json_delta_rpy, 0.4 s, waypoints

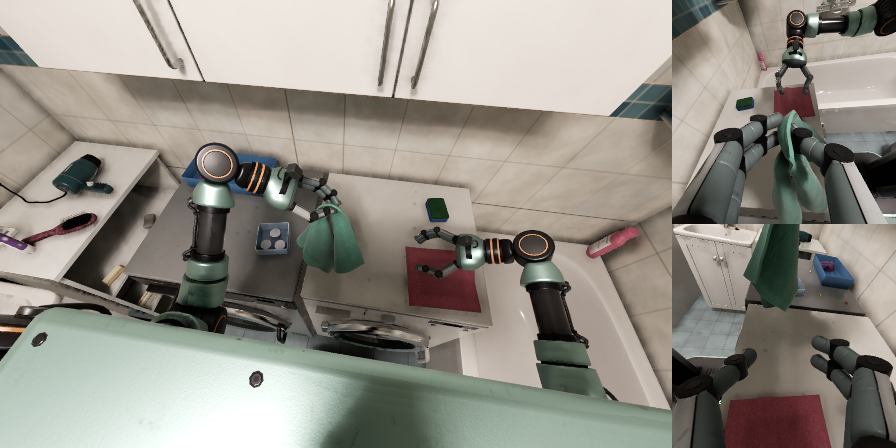R 443 -175 1043, 10 84 -53, 98 0 20, 60, tips 0 -39 145, 12 38 146, -12 38 147. L 442 68 1204, 11 -84 -53, -98 0 -20, 0, tips 0 6 146, 12 -8 148, -12 -8 147. Base. Head 9 57. Camera 124 7 1640, 53 8 -84, 15 -99 0

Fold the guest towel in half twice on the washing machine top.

{"right": {"position": {"x": -1.7, "y": 1.6, "z": 0.8}, "rotation": {"roll": -0.1, "pitch": 0.0, "yaw": 0.0}, "grip": 0.48, "thumb": {"thumb_x": 0.0, "thumb_y": -0.5, "thumb_z": 0.0}, "index": {"index_x": 0.0, "index_y": 0.4, "index_z": 0.0}, "middle": {"middle_x": 0.0, "middle_y": 0.4, "middle_z": 0.0}}, "left": {"position": {"x": -2.0, "y": 2.3, "z": 0.5}, "rotation": {"roll": -0.1, "pitch": 0.0, "yaw": 0.0}, "thumb": {"thumb_x": 0.0, "thumb_y": -29.0, "thumb_z": -18.8}, "index": {"index_x": 0.0, "index_y": 24.9, "index_z": -13.9}, "middle": {"middle_x": 0.0, "middle_y": 24.4, "middle_z": -13.4}}, "head": {"pan": -0.1, "tilt": 0.0}}
